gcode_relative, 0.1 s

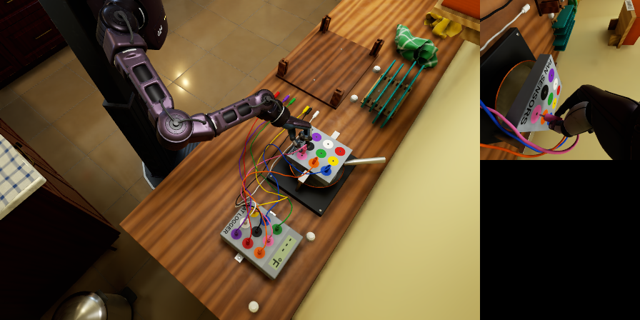R 611 -306 177, 36 -66 -66, 88 48 0, 2, tips 14 29 105, 13 50 106, 6 38 55, -9 35 49, -18 34 45. Base. Camera 476 -764 942, -7 46 -89, 99 12 -2

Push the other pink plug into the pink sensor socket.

G91 G1 X-0.1 Y-0.1 Z-1.6 A-0.1 B0.2 C0.0 S0.0
